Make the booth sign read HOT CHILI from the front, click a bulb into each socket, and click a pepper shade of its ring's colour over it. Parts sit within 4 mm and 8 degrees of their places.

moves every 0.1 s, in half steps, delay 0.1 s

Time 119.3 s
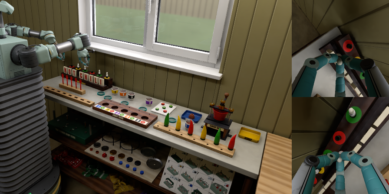C524 R384651738520592533452539421005t500489646i508504646m490505646e397584653 L324651768526587542545450574006t500509646i512493646m493495646e240590728

R521506517502502500500 L519502510502500500500t503486493
R537518534504502499500 L539506525504502499500t503486493
R545532540504504499500 L564514541506502499500t503486492
R540542537 L577522551505504497500t503486492
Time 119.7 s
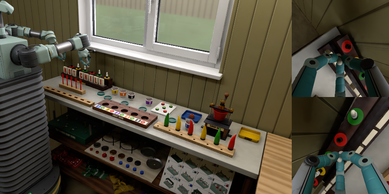C524 R386652741521592533452539422005t500489646i508504646m490505646e396586654 L326652770526586543545450574006t500509646i512493646m493495646e243591729

R529534524500502500500 L571532544502502500500t503486492
L552534532498502500500t503484491i473516479m518511487
L529524515t503482489i470517476m521512484
Lt503486492i475514482m516509489
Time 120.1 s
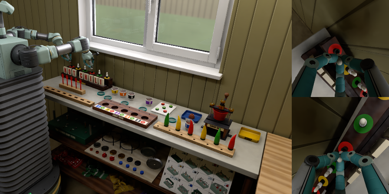C524 R392658746521592533451539422005t500489646i508504646m490505646e393591657 L338657778527586543546449573005t500509646i512493646m493495646e257596728

Lt503487492
L500498498500500500500t503487493
Lt503487493
Lt503486493
